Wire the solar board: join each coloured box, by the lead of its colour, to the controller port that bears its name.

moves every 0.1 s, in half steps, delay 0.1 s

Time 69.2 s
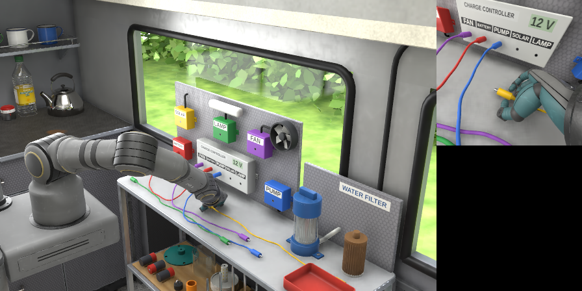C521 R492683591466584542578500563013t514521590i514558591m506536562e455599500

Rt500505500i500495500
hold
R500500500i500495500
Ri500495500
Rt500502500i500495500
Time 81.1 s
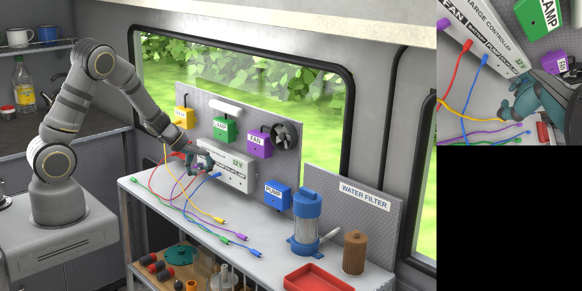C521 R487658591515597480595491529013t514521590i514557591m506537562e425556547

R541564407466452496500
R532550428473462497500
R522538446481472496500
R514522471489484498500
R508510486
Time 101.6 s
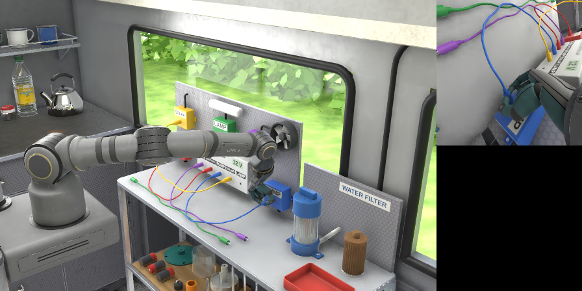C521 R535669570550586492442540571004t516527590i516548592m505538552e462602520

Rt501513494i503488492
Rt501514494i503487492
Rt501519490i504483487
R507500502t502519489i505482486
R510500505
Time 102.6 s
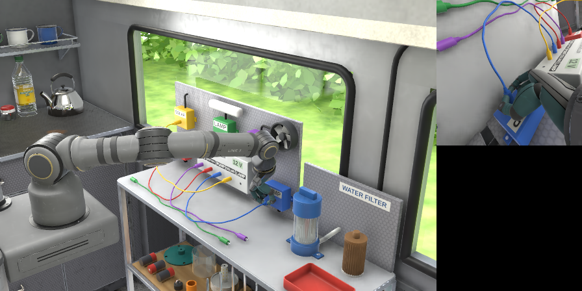C521 R537669570550586492442541570002t517529589i516548592m505538552e462604523

R517496511
hold
hold
hold
hold
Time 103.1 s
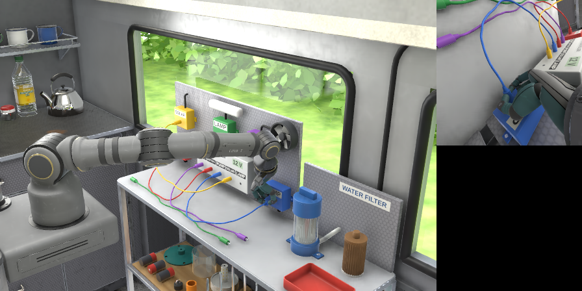C521 R537670571550586492441541570002t519529589i516549592m505538552e462605525

R505496502
R499496498
R495496493
R493496492
R493496494500500500500
hold
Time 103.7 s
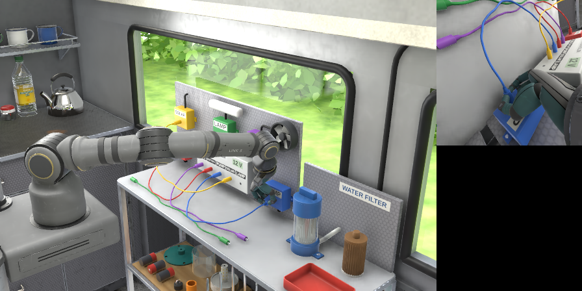C521 R537669570551586492442541570002t517529589i516549592m505538552e462603522

hold
hold
R499498498
hold
hold
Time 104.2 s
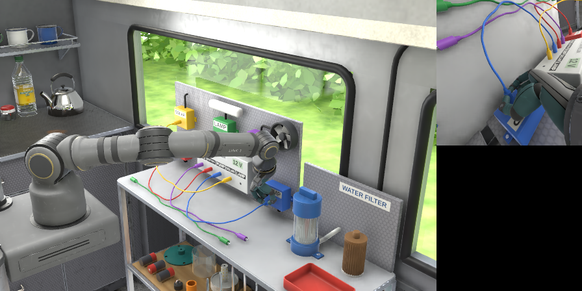C521 R537669570551586492442541570002t516529589i516549592m505538552e462603522

hold
R500498500
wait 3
Ri504481487
Rt501509496i502490495
Rt500499500i500499500
Ri500501500
Rt500499500i499501499
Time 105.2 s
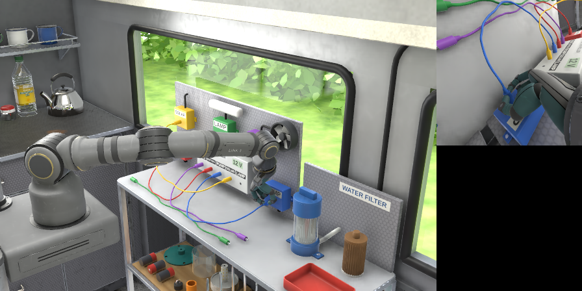C521 R537669570551586492442541570003t517528590i517549593m505538552e462603522

R499500498t500498500i500502499
Rt500497500i499502499
Rt499492501i499508499m500499504
Rt498495500i498506499m500498506
Rt498498501m500498506
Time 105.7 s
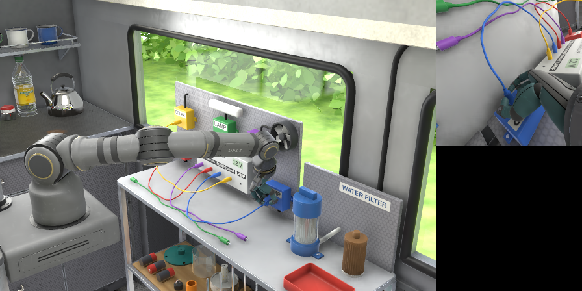C521 R537669570551586492442541570012t516522590i515556592m505538554e462603522

Rm500499506
Rm500500504
hold
R497492497
R493478494500502500500m500500501
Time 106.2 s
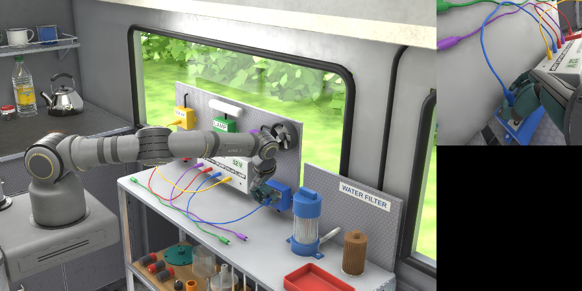C521 R537669570551586492442541570013t514521591i514558591m505536561e462603522

R487464490504510499500
R482454486507526497500
R478458483513544495500
R476468483519558493500
R474480482522568491500
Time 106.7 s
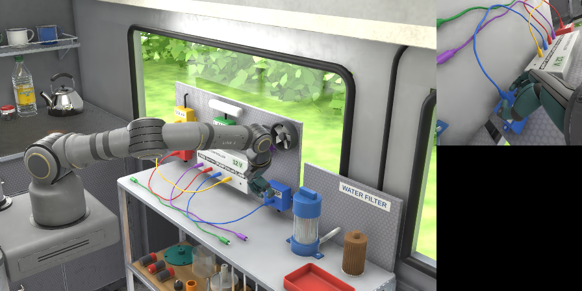C521 R534662567551585488455538581013t514521591i514558591m505536562e459596515

R471488481522572491500
R465496477522574491500
R458502473522574491500
R447510467522574491500
R433520459523574493500
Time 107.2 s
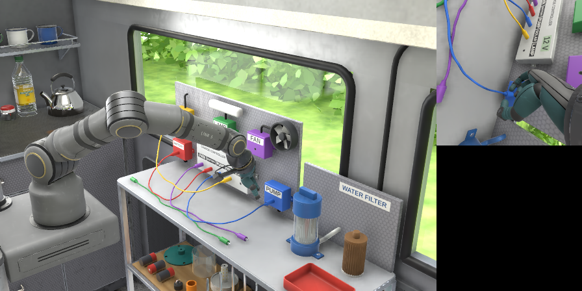C521 R526660562547585475506525597013t514521591i514558591m505536562e450579508

R422528453523572493500
R416532444525570493500e435420630
R419530441522568491500e443446619
R424528437520564490500e458470585
R434528440514556492500
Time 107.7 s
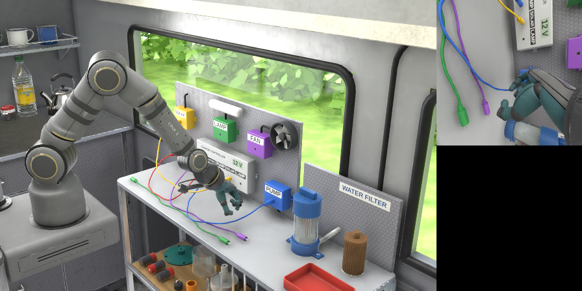C521 R509667552536588469554508584013t514521591i514558591m505536562e437560529

R444528449510544494500
R460522464507530495500
R478512481
R491506493500506500500
hold
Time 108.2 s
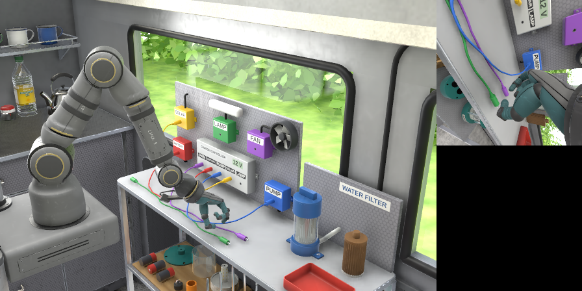C521 R500672543532588466574500568013t514521591i514558591m505536562e433558536

hold
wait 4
R503500501
hold
hold
hold
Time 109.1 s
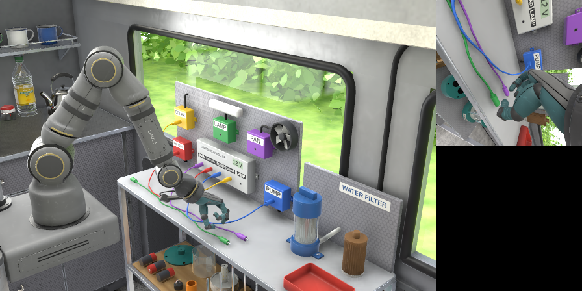C521 R500672543531588465574500567013t514521591i514558591m505536562e433558536

R507514495
R512530491
R515544488
R515548488
R512544491
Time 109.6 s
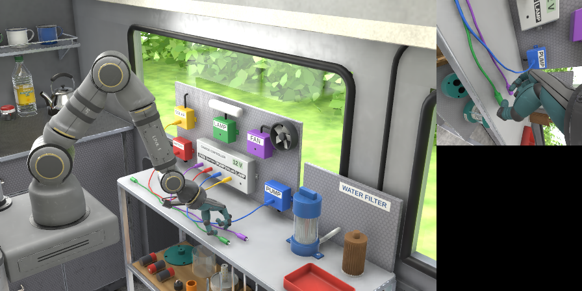C521 R501677542531589465574500567013t514521591i514558591m505536562e437561536

R509536495
R503522497
hold
hold
hold
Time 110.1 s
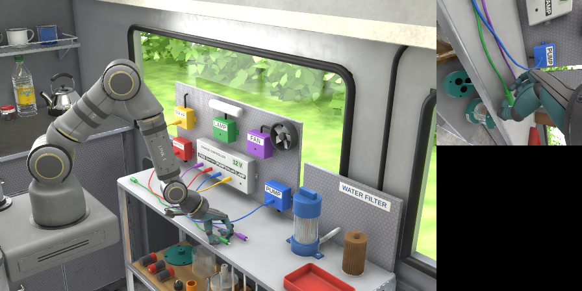C521 R502683541531588465574500567013t514521591i514558591m505536562e443566537

Rt500505500i500495500
R498500501
Ri500495500
R496500501i500495500
Ri500495500
R497498499t500501500i500495500
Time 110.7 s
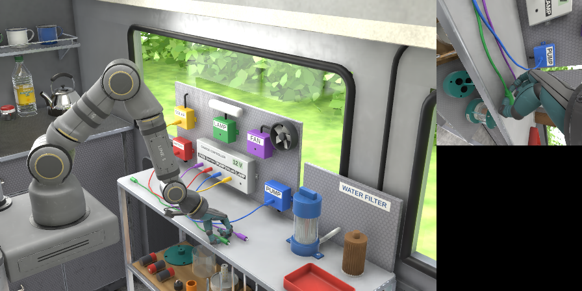C521 R502683541531589466574500567006t514526591i515552592m505536562e443566537

R497484499t500498500i500499500
R494470502500498500500t501504497i501495497m500500499
R498458511500484500500t501510494i502491494m500500497
R503454520501466502500t501508496i501493496
R513456529503446503500t501506498i501494498m500500497
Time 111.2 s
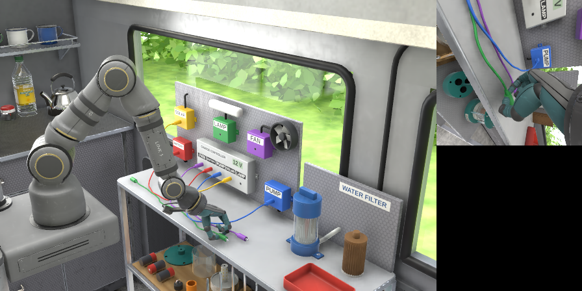C521 R501679542532589466572500569003t515527590i515549591m505536561e440563536

R520462535504432505500m500500497
R523468536502428506500t501507497i502493496
R524470536502428506500t501509496i502491495m500500497
R523472536502428506500t501511495i502489494e514514471
R518474540502426506500t501512494i501488493m500500497
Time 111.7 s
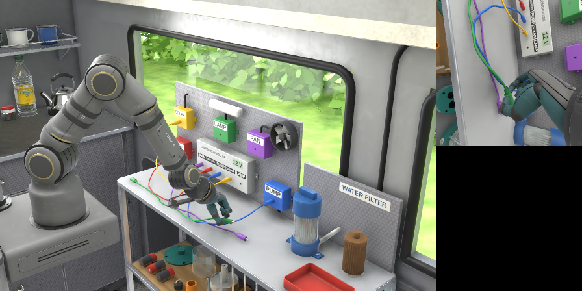C521 R505671550541590484535501594003t515527590i516549591m505536557e438562521

R509480546499422509500t502514493i502487492
R502482549497422510500m500501498
R496486555497422510500i501486492
R493488565497422508500t502514494i503487492m500501499
R491496589497428508500t502515493i503486491
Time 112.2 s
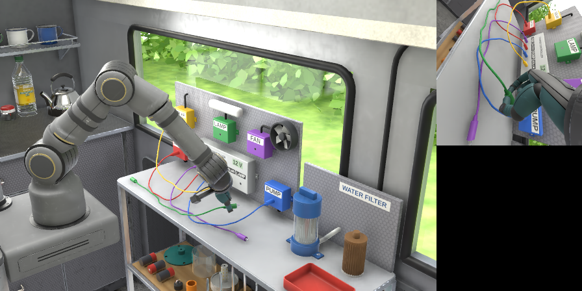C521 R507666560538592507480500598002t515528589i515548591m505537553e443566525

R495502615498436505500
R498512629498452505500
R503516625499468503500
R508518604501482502500
R511516579
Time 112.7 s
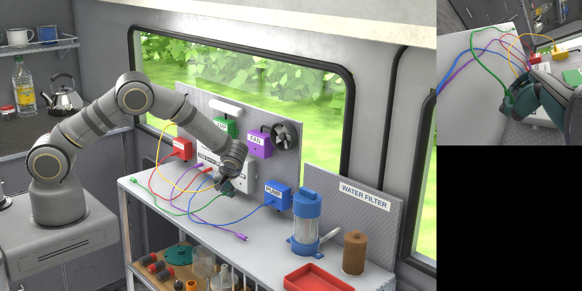C521 R506667583528594520441501581002t515528590i516548592m505538553e451575536

R511512550500496500500
hold
Rt502512495i503488493
Rt501507498i501492496
Rt501506498i501493496
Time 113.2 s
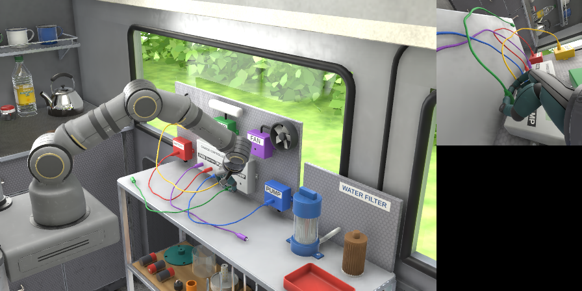C521 R507669594527594521437501578002t515528590i515548592m505538553e453581542

hold
R500500500
hold
R503498503
R507494508502498499500
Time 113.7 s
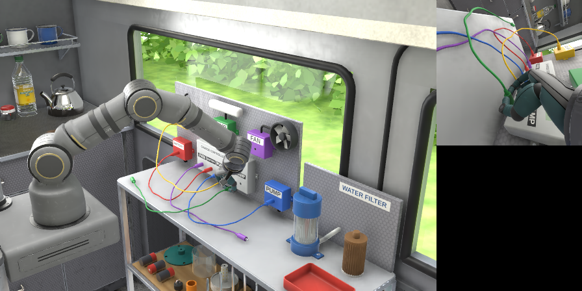C521 R507669594527594521438501578003t515527590i515548592m505538553e453581542

R511492513
R515492516
R515496516
R516498513
R514500509
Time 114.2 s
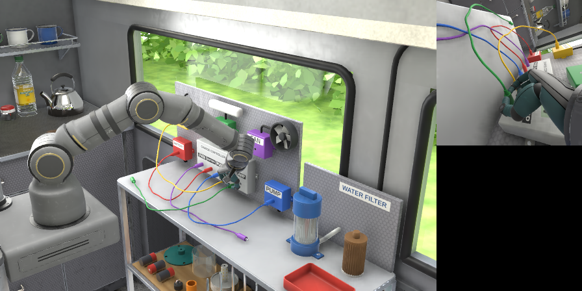C521 R510668597527594522437500578003t515527590i515548592m505538553e454583543

R514502508e508516499
R508502505
hold
Rt500509497i502491495
Rt500510496i502489494
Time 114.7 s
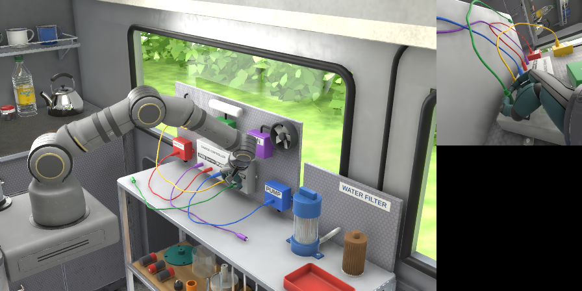C521 R511669598527594522437500577003t515527590i515548592m505538553e455585543

Rt501512495i503488493
R503500501t501513494i502487492
Rt501515492i502486490
hold
Rt501515493
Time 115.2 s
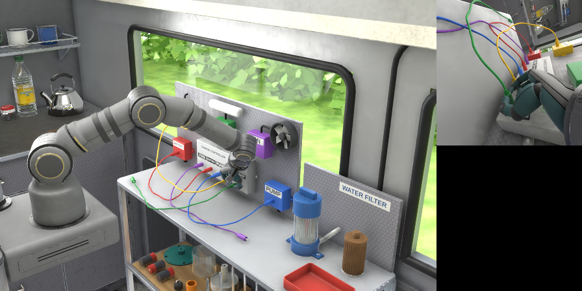C521 R512669598527594522437500577003t515528590i515548592m505538553e455585543

R504500500t502518490i504483487
R505502502t502520489i504481486
R508502503
R512502504500500500500
R516500507i504481485
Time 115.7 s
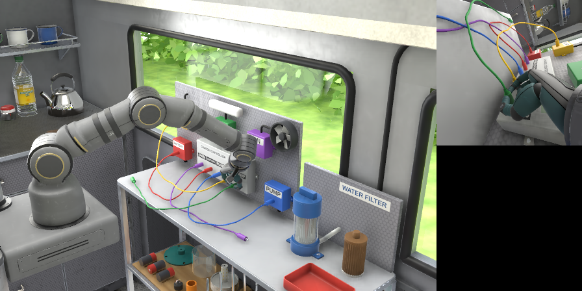C521 R512669598527594522437500577002t516528590i516548592m505538553e455586543

R518498508
R519498510
R518498508
R519498510
hold
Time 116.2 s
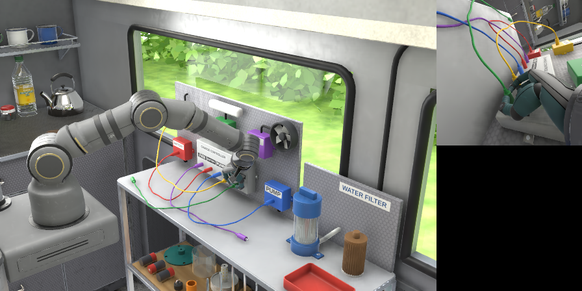C521 R513669599526594522436500577002t516529590i516548591m505538553e456588544

hold
Rt501519489i504481487
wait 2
R508498503
R502498499
R498498494
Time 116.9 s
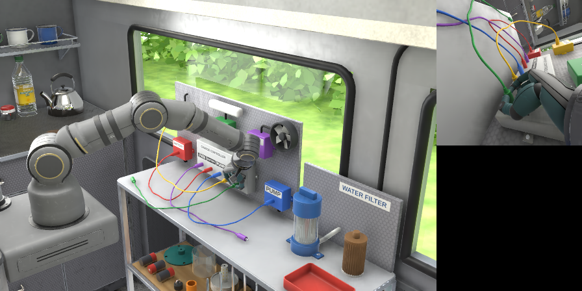C521 R514669599527594522436500577002t518529589i515548592m505538553e456589545

R495498493
hold
R498498494
Rt501515491i504483488
Ri504484489
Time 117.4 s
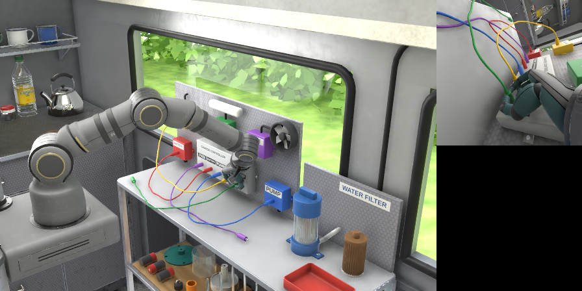C521 R513669599527594522437500577002t516529590i515549592m505538553e456587544

Rt502517490i504482487
Rt503519488i505480485
Rt501510495i502489494
Rt500499500i500499500
Ri500501500
Rt500499500i500501500
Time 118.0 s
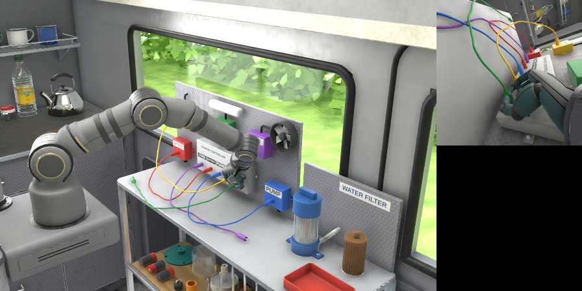C521 R513669599527594522437500577003t515528590i515549593m505538553e456587544

Rt500498500i500501499
Rt500497500i500502499
Rt499492501i499508498m500499504
Rt499495500m500499506
Ri500504499m500499506
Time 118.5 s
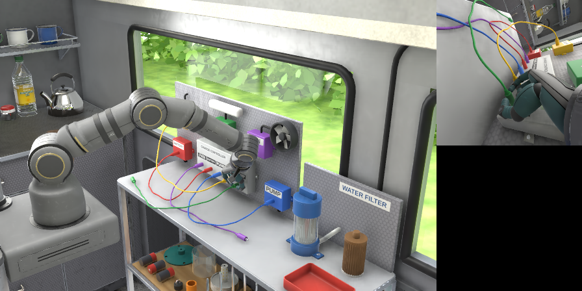C521 R513669598527594522437500577012t514522591i514556592m505537555e456587544

Rm500500505
Rm500500504
R500500500
R499494498
R496482495
R491468487500510500500
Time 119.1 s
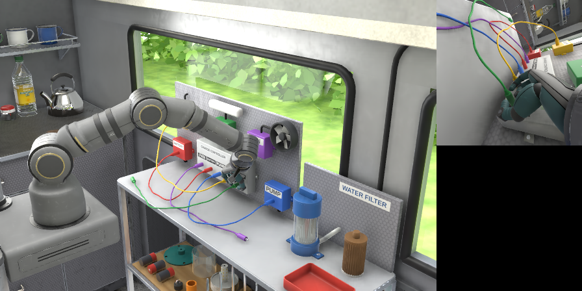C521 R513669598527594522437500577014t514521590i514558591m505536562e456586544

R488458475499526498500
R486454463499546496500
R486458454498560494500
R487466449498570494500
R488472447500576494500e439428470
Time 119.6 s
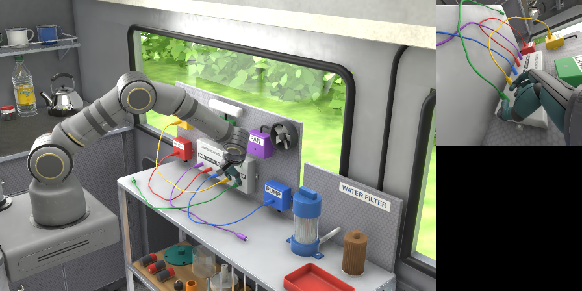C521 R511661593533593515455502589014t514521590i514558591m505536562e449573540

R491478448500578494500e440438472
R492482447498578494500e444448477
R494486446498576494500
R497488441498576494500
R500492440498570494500e466476479
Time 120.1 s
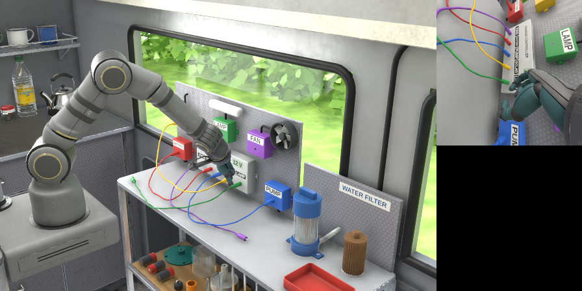C521 R509656581540592494510503599014t514521590i514558591m505536562e436560535

R498500445499558496500e473482497
R498506451497546497500e474486527
R500508455497540497500e472490549
R504514445499544496500e477496567
R512528420500556496500
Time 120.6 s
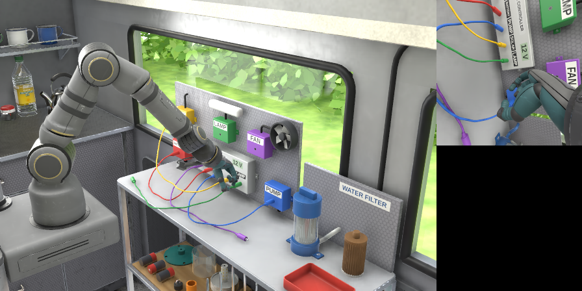C521 R509656569536590476549503587014t514521590i514558591m505536562e430556536

R519544405500566494500
R523558410497566493500
R523562427497558493500
R521558449497544493500
R515546466498530494500
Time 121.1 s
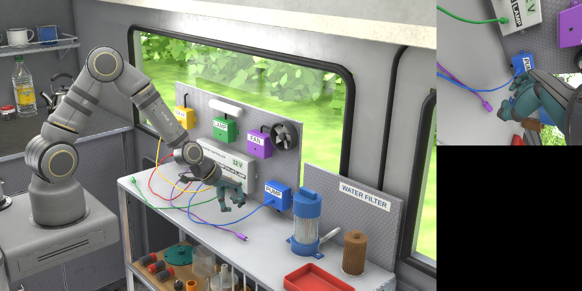C521 R511666552526589463581502559014t514521590i514558591m505536562e430562555

R509528484499516496500
hold
hold
hold
R505516496501500502500
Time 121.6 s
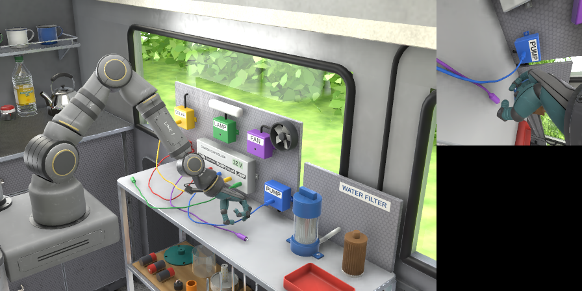C521 R513672547523588458588500548014t514521590i514558591m505536562e432568562

R507532491
R508544486
R508548486
R505544490
R503534492
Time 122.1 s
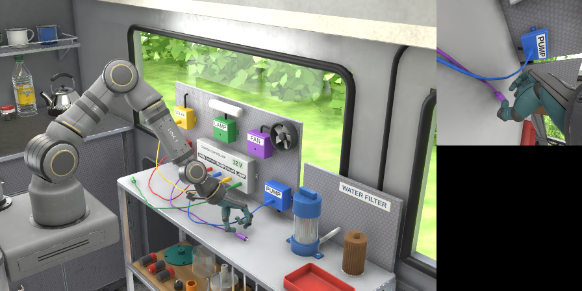C521 R514678546522588459588500547014t514521590i514558591m505536562e437573563

R502520495
R501510497
hold
hold
hold
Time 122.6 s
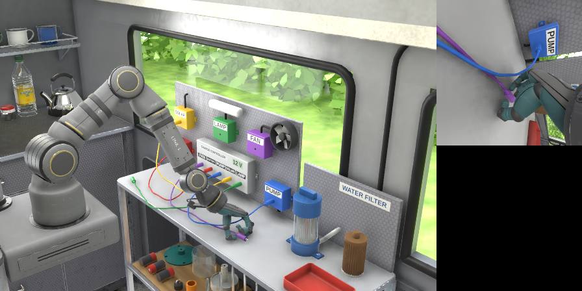C521 R515683545522588459588500547014t514521590i515558591m505536562e439576564

Rt501504501i500496501
hold
Rt500504500i500496500
R502500499i500495500
Rt500502500i501495500
Rt500502500i500495500
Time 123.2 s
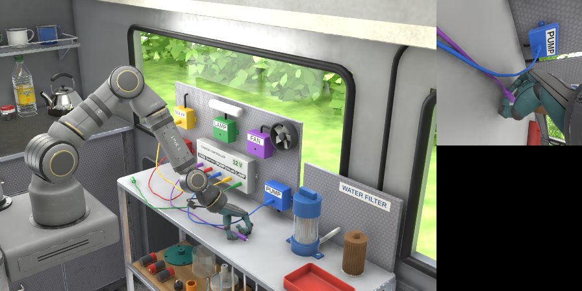C521 R515683545522588459588500548007t514525590i515553592m505536562e439576563

R500500500t500502500i500497500
Rt501503498i501496498
Rt501509495i502491494m500500498
Rt501511494i502488493m500500497
Rt500505497i501493496
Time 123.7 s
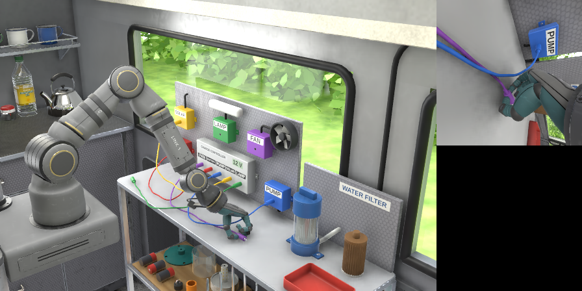C521 R515683545522588459588500547003t515528589i515550591m505536561e439576563

Rt500504499i501494498m500500497
R502498499
Rm500500497
R500490500i501494497
R496476500
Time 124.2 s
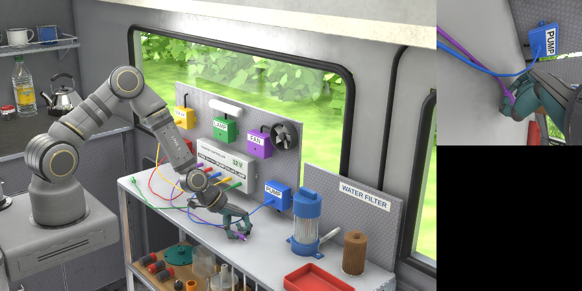C521 R515683545522588459588500547003t515527590i515549592m505536557e439576563

R491458504500492500500m500500498
R487446505499476503500t500506498i501492497m500500498
R487438509500458506500
R485436510499440509500
R486436514499432509500t501508497i502491495m500501499
